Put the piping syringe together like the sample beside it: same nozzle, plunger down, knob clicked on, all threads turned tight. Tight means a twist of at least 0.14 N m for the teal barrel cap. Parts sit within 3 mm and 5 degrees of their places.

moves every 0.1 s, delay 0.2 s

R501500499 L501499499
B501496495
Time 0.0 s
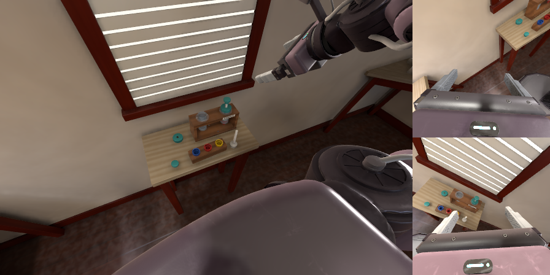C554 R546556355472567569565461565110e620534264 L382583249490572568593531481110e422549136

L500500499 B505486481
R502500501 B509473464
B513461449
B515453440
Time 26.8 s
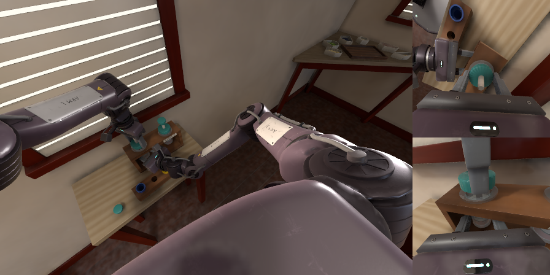C554 R428660346419531550552500585044e540589329 L429641345500600500417500556053e425545274

L501502497500555500500e502508502
L502502497500554500500
L502502497500554500500e503503502
L502502497500554500500e503504502
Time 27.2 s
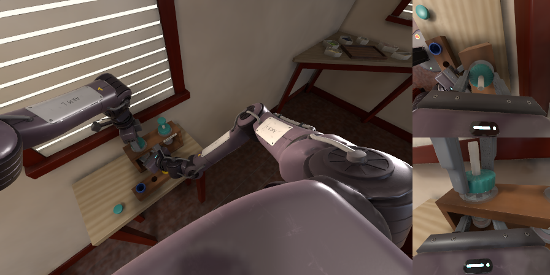C554 R428660346419531550552500585044e540588329 L429641345500600500484500599053e425545274

L501502497500554499500e503506501
L501501496500555500500e504506502
Re497500500 L501501496500554500500e504504502
L501501496499554500500e504503502
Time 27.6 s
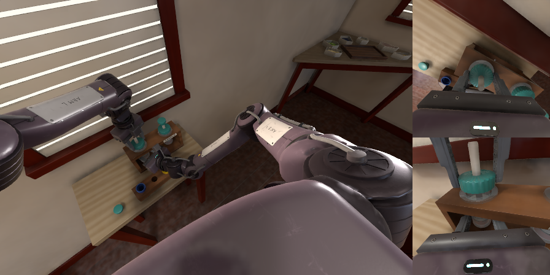C554 R428660346419531549552500585044e539588328 L429642345500600500560500580053e425546274

L502501496499554500500e503505502
L501501497500554499500e502503501
L501501497499554499500e504502503
L501501496499554500500e503503503
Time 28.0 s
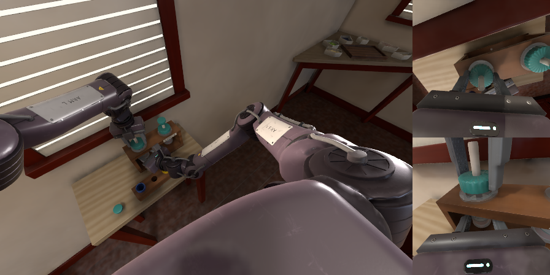C554 R427659346419531549552500585044e539588329 L429641345499600500599501512053e425545274

L501501496500554500500e502504500
L501501497500553500500e502503501
L500501497499553500500e505504503
L500500497499553500500e503504503
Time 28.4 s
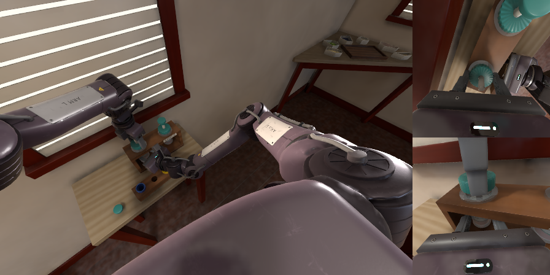C554 R427660346419531549552500586044e540588329 L429641345499600500570501428053e425545274

L500500497500552500500
L500500497500545500500
L500500497500535500514
L500500497500521500500
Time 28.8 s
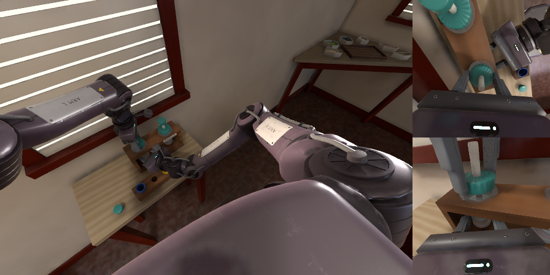C554 R427660346419531549552499585044e540588329 L429642345500600501509501400053e425543274

L500500497499509500500
hold
L500500498500500500500
hold
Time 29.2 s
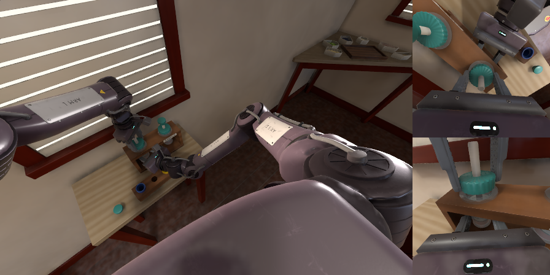C554 R427660346419531549552500585044e540588329 L429642345500600500482500402066e426542274

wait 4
L500498498
hold
hold
hold
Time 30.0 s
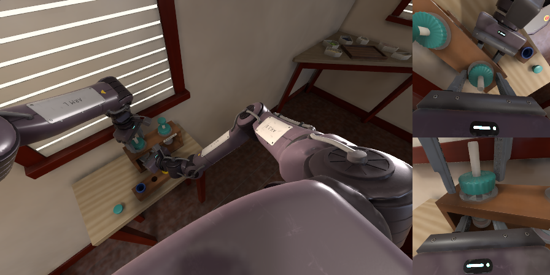C554 R428660346419531549552500585044e540588329 L429642345500600500482500402067e426542274

L500499498500487500500
L500499498500472500500
L500499497500459500500
L500499498501451500500
L500500497500448500500
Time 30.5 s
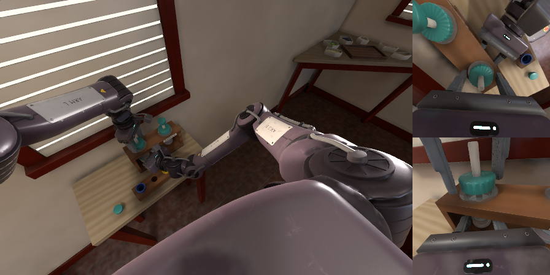C554 R427660346419531549552500585044e540588329 L429642345500600500510500401067e426544274

L499499497500448500500
L500499498500447500500
L500499498500447500500
L501500497500447500500
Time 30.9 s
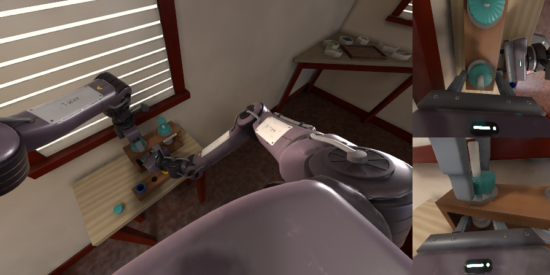C554 R428660346419531549552500585044e540588329 L429641345500600500584500445067e425549274

L500500497500447500500e504506502
L500499497500447500500
L501499497500448500500e504501503
L500500497500447500500
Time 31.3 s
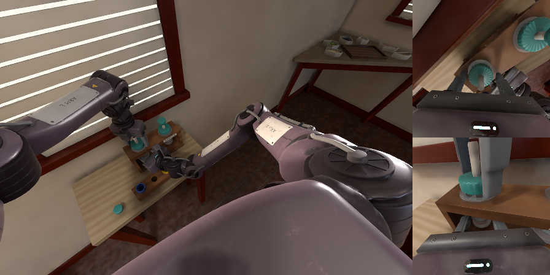C554 R428659346419531549552500585044e540588329 L429641345500600500598500522067e425552274

L500499497500447500500e503500503
L500499497500447500500
L500498498500447501500e505501503
Re497500499 L500500497500447500500e504501502
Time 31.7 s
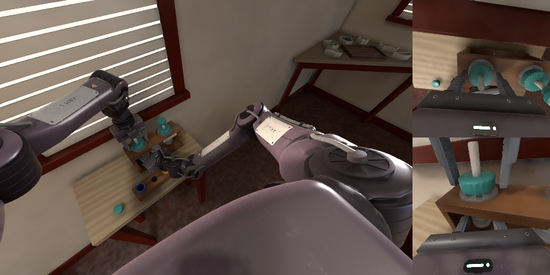C554 R428659346419531549552500585044e540588329 L429641345500600499560500580067e424552274

L500499497500448500500e504501502
L499499497500447500500e505501500
L500500497500448500500
L500499498500456500500e504502502
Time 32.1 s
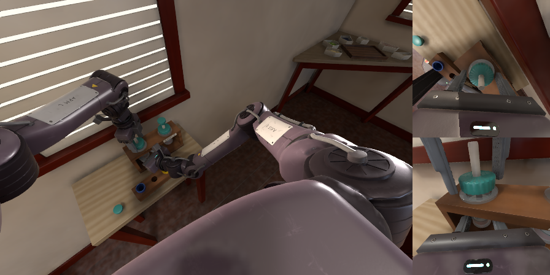C554 R428659346419531549552500585044e540588329 L429641345500600500485500599067e424551274

Re498501499 L500500497500466500477
L500498497500481500500
hold
hold
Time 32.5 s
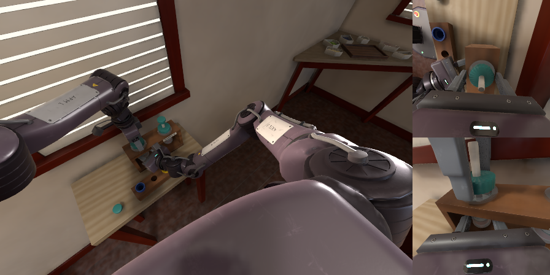C554 R428659346419531549552500586044e540588329 L429641345500600500432500573067e424551273

L501500497500500500500
hold
L501500497500503500500
L501500497500514500500
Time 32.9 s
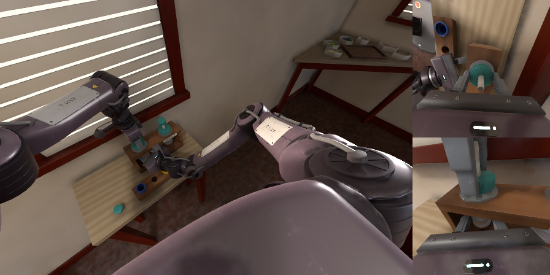C554 R428660346419531549552500586044e540588329 L429642345500600500430500571052e424551274

L501500497500528500500
L501500497500542500500
L501500497500552500500
L501500497500555500500
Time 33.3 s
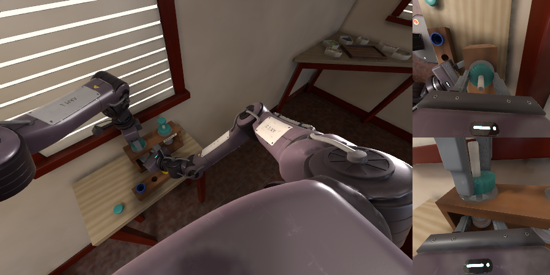C554 R428660346419531550552500585044e540588329 L429642345500600500463500593052e424549274

L501500497500556500500
L501500497500556499500e505497501
L501500497500556499500e503502501
R499499499500500500500 L501500497500556499500e503504501
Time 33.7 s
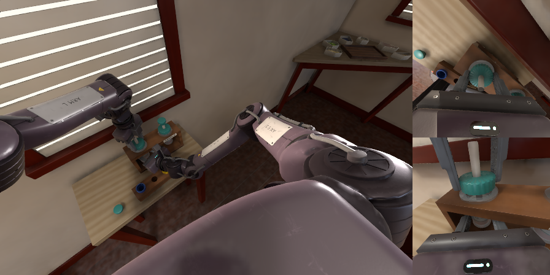C554 R428660346419531550552499585044e540588329 L429642345500600500553501585052e425545274

L501500497500556499500e503503501
L501500497500556499500e502505501
L501500497500556499500e502503501
L501500497500556499500e502504501
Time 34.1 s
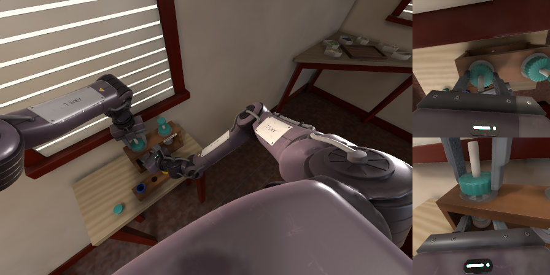C554 R428660346419531550552499585044e540588329 L429642345499600500596501528052e425545274

L501500497499556499500e504504503
L500500497499556499500e505503502
L501500497499556499500e504504502
L501499497500556499500e502504500
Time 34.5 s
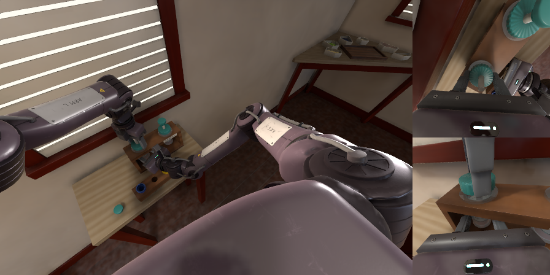C554 R428660346419531549552500585044e540588329 L429642345499600500584501446052e426545274

L501499497500554499500
L500500497499546500500
L501499497499536500500
L500499497499521500500
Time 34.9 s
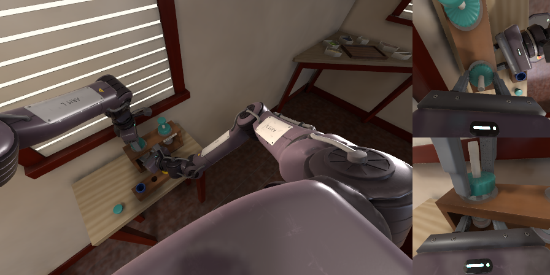C554 R428660346419531550553500585045e540588329 L429642345499600501523501403052e426543274

R500500498501498500505 L499500497500508500500
hold
hold
hold
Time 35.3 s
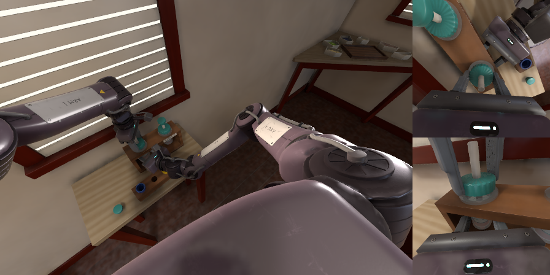C554 R427659346419530551553499585045e539589329 L429642345500600500505500400052e426541273

hold
hold
L499500498500502501514
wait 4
L501499498
